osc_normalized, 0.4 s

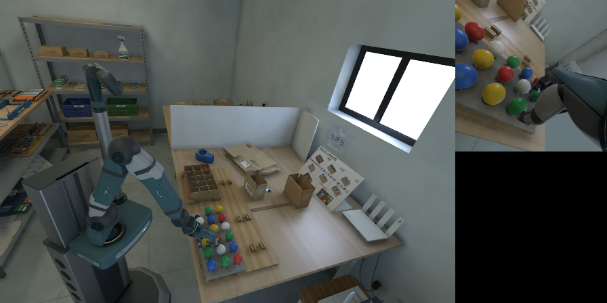R 455 178 855, 10 -3 -99, 88 46 7, 31, tips 16 15 124, 15 79 125, 6 44 74. Base. Camera 692 -426 1761, -27 82 -51, 93 37 10

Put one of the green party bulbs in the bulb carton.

[-0.018, -0.004, -0.088, 0.000, 0.000, 0.000, 0.44, 0.003, 0.033, 0.000, 0.002, -0.033, 0.000, 0.000, 0.000, 0.000, 0.000, 0.000, 0.000]
